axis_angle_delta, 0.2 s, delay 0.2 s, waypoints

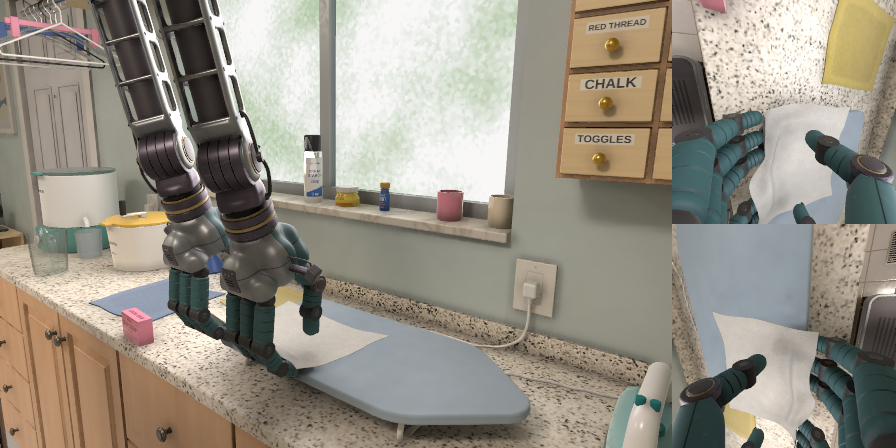R 597 -132 109, 36 0 -93, -93 1 -36, 59, tips 0 -45 232, 37 50 235, 0 42 235, -37 42 235. L 606 54 113, 36 -1 -93, 93 0 36, 71, tips 0 52 232, 37 -48 234, 0 -47 234, -37 -48 235. Camera 34 -709 485, 75 63 -20, 65 -76 0

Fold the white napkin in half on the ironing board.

right position: -0.3 0.0 -0.1; rotation: 0.41 -0.89 -0.21 0.2; gripper: 4.9; thumb: 0.0 0.7 0.0; index: 0.0 0.1 0.0; middle: 0.0 -0.5 0.0; ring: 0.0 0.0 0.0
left position: -0.3 0.1 -0.2; gripper: 6.0; thumb: 0.0 -0.7 0.0; index: 0.0 0.6 0.0; middle: 0.0 0.5 0.0; ring: 0.0 0.6 0.0
